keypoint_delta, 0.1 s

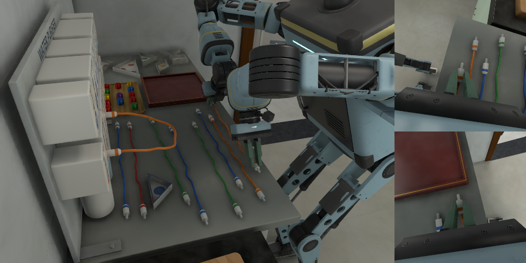R 67 576 1078, -16 84 53, 96 1 28, 13. L 181 575 691, 15 84 -53, -96 -1 -29, 13. Base. Camera 1409, 1 56 83, 100 -1 0

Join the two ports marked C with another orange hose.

R494491495508500500483500494 L495491495507500504482500494 B500500500
